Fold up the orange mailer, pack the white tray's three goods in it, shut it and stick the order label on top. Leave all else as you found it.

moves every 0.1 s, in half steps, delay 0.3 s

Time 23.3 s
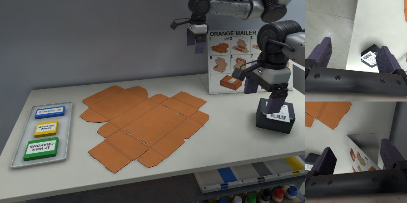C533 R547594504500600500479500598094e628553517 L576591389500600500479500598094e617549318

hold
R500500497
R502504490500496500500
R502508479501488499500
R504512463503480497500
R506516448504474499500
R511522435504468499500
R518526423504462499500e493504490
R524528412503454497500e490504490
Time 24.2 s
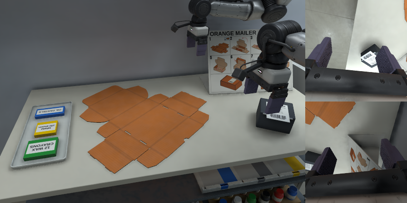C533 R548596499501600501471499596094e627553517 L576591389500600500479500598094e617549318

R531528405503448497500e491508487
R540530397503444497500e491510484
R550530393503442497500e491508481
R559528390503438497500e491508481
R569528392500436497500e491508481
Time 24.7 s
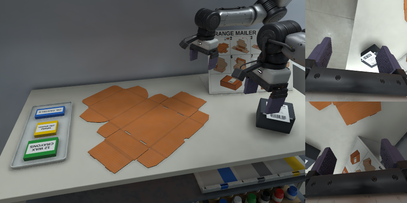C533 R554603478501600506436496577094e625555513 L576591389500600500479500598094e617549318

R578526396499436496500e492508483
R587520402497436497500e492508483
R592518411497436497500e493508484
R596516421497440497500e495506486
R594512431494442497500e495506486
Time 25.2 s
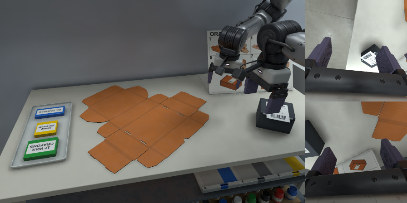C533 R571611448500600508404497528094e623558508 L576591389500600500479500598094e617549318

R593508441494446497500e495504489
R588504453496450496500e495504489
R580502463496456496500e495502491
R570502473496464496500e496502493
R559500481496470498500e497502494
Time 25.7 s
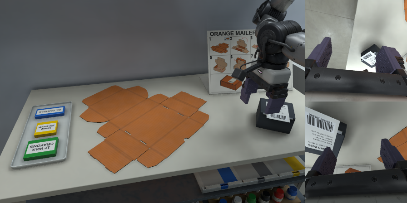C533 R597614428498600504404499472094e621559504 L576591389500600500479500598094e617549318

R544500486496476498500e499502496
R531500490497484497500e497502497
R517500495499492499500
hold
hold
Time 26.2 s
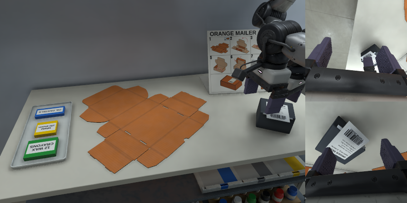C533 R615615421499600500418500442094e620560502 L576591389500600500479500598094e617549318

hold
B501500498
B505500493
B511500485
R497498500 B516500477
B521500470
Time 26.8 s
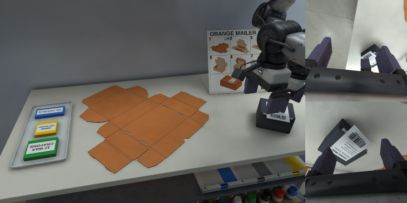C533 R617615420500600500420500440094e620560502 L576591389500600500479500598094e616549318

B527500463
B533502457
B538503450
B543504444
B548508439
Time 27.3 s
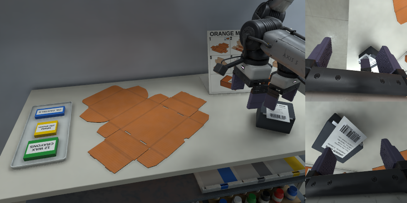C533 R609615423500600500415500448094e620560504 L566591396500600500488500599094e599549322

B552511435
B556514430
B560518426
B562522423
B563527420
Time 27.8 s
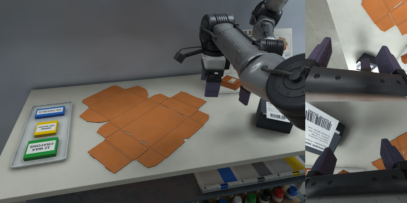C533 R590615429500600500406500467094e618560505 L541591411500600500510500600094e558549332

B563532418
B563537417
B560541418
B557544418
B554546418
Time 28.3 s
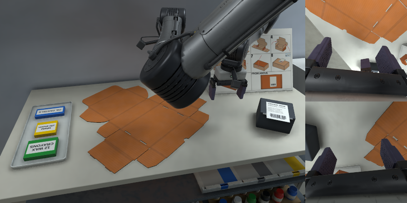C533 R565615434500600500400500496094e614560499 L513591432500600500538500592094e506549350

B549548420
B543549423
B538549426
B533548429
B528545433
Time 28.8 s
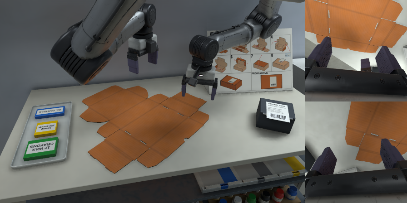C533 R540614436500600500404500527094e607560482 L490591449500600500565500576094e459549374

B523542438
B519539443
B515535449
B511530455
B509525462
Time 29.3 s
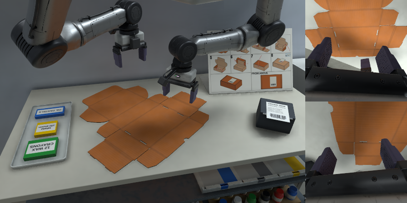C533 R523615433500600500414500551094e600560461 L479591459500600500583500556094e429549395

B506520469
B504516476
B503511483
B501506491
hold
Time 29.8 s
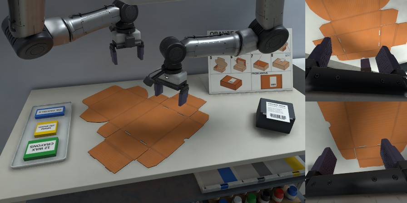C533 R516615431500600500424500564094e596560445 L476591464500600500591500542094e416549408

hold
hold
hold
hold
hold
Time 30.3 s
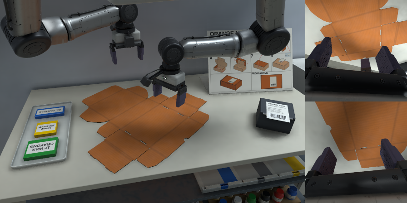C533 R515615430500600500426500567094e595560442 L476591464500600500592500539094e414549410

hold
R500496500 L500496500
R500484500e500484500 L500484500e500484500
R500468500e500466500 L500468500e500466500
R499456501e500456500 L499456501e500456500
R500456500e500458500 L500456500e500458500
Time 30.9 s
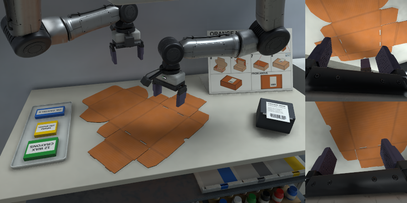C533 R515614430500600500426500567094e595560442 L476591464500600500592500539094e414549411

R500462500e500460500 L500462500e500460500
R500476500e500470500 L500476500e501472499
hold
hold
hold
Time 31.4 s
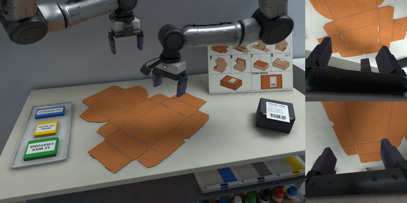C533 R515604430500600500426500567094e595550442 L476580464500600500592500539094e414538411

hold
hold
R514514498 L502532479500522500500
R527528494 L501568458500546500500
R537540490 L502596438500560500500
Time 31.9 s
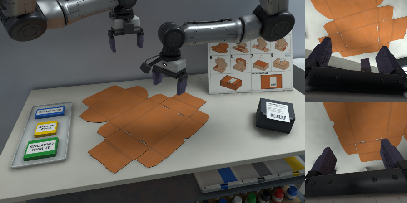C533 R515603430500600500426500567094e595548442 L476579464500600500592500539094e414537410

R540546493 L502606432500570500500
R541548494 L501612431500574500500e490510474
R543548493 L504612431500574500500e496508481
R543546493 L502612432500572500500
R544546492 L502610435499568499496
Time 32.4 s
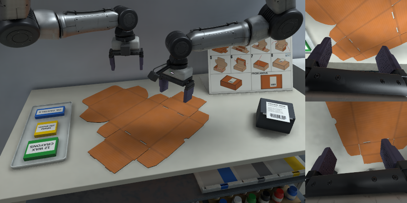C533 R522611428500600500426500567094e601547440 L476598452500600500600500498094e412540404

R537546490500498500500 L502610449499552499500
R529544487500498500462 L501608469500534500500
R513542479501500501500 L500592486
R497538473503500503500 L502568496501504499500e538516500
R479534465503500503500 L500542500
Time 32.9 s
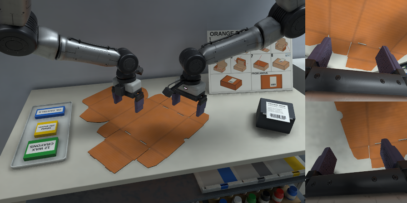C533 R533624426500600500425500566094e607544437 L477629435500600499579500439094e415544399

R467532462504500504500 L499524501
R466530461504500504500 L499516499
R469528461503500503500 L500512500
R473522471503500503500 L499512501
R481516480503500503500 L500516500
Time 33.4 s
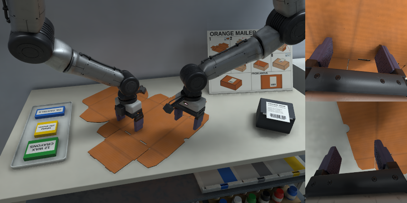C533 R531634419497600502425496566066e603549430 L477646433500600500575500433090e424548398

R492508488 L499518501500500500500
hold
hold
hold
hold
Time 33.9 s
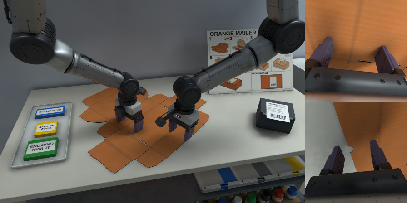C533 R525640411495600505425493566056e596553424 L477647433500600500575500434090e425548398

hold
R504498504
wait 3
R501522501
R499544501
R496536504
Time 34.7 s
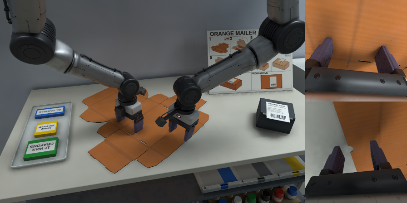C533 R525640411495600505425493566056e597553424 L477647433500600500575500434090e425549398

R496518507
R488506517
R479500522
R482498519
R484494518
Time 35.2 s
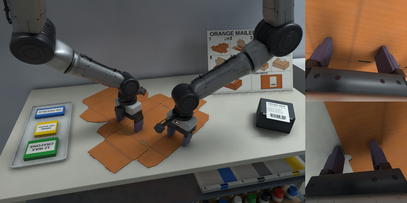C533 R524647412495600505425493566056e593555423 L477647433500600500575500434090e425549398

R484490515
R484486512 L501518499
R484480512
R483474514
R480470516
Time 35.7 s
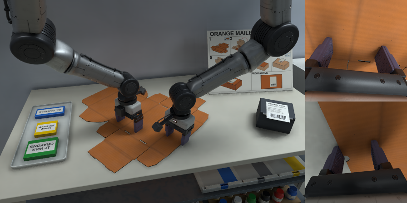C533 R523646414497600504425495566058e591555425 L477647434500600500575500434090e425548399

R482472516
R504486510
R531504507
R556518524
R568526543
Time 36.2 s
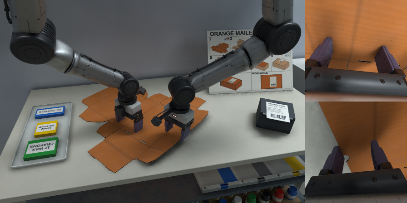C533 R522641414497600504425495566058e593554426 L477647434500600500575500434090e425548399

R556522557
R541516552
R516508537
R495500524
R488486511
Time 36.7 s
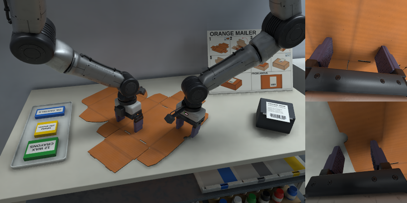C533 R534645423495600505425493566056e601550430 L477647434500600500575500434090e425549398

R490472510
R485460514
R478454518
R469452526
R469456529
